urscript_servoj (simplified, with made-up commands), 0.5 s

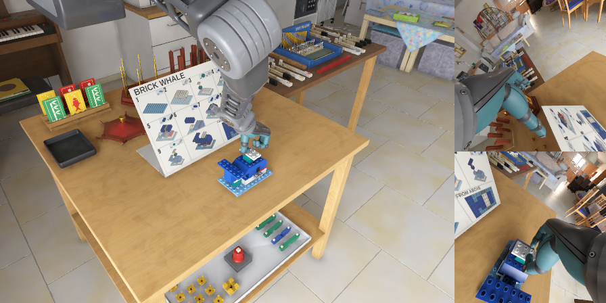R joints -6 81 -57 117 -16 -33 99, 292 -368 105, -4 4 -100, 100 0 -4, 8, tips 17 30 107, 18 64 108, 6 43 74, -10 40 66. L joints 69 17 -84 112 34 -97 88, 457 -51 379, 0 0 -100, -100 0 0, 96, tips 15 12 123, 21 -106 124, 4 -106 125, -13 -107 122. Torso joints 538. Base. Camera -290 -932 747, 51 59 -62, 76 -65 0
right: servoj([-0.1104, 1.4087, -1.0014, 2.0381, -0.2771, -0.5772, 1.7347])
right: rq_move(233)
right: set_thumb([0.017, 0.030, 0.107])
right: set_index([0.018, 0.064, 0.108])
right: set_middle([0.006, 0.043, 0.074])
right: set_ring([-0.010, 0.040, 0.066])
left: servoj([1.2031, 0.3007, -1.4615, 1.9548, 0.5916, -1.6970, 1.5295])
left: rq_move(0)
left: set_thumb([0.015, 0.012, 0.123])
left: set_index([0.021, -0.106, 0.124])
left: set_middle([0.004, -0.106, 0.125])
left: set_ring([-0.013, -0.107, 0.122])
set_torso([0.538])
set_base([0.000, 0.000, 0.0000])

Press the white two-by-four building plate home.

right: servoj([-0.1309, 1.3977, -0.9990, 2.0458, -0.3617, -0.6170, 1.7606])
right: rq_move(239)
right: set_thumb([0.018, 0.032, 0.106])
right: set_index([0.018, 0.061, 0.108])
right: set_middle([0.006, 0.044, 0.074])
right: set_ring([-0.010, 0.040, 0.067])
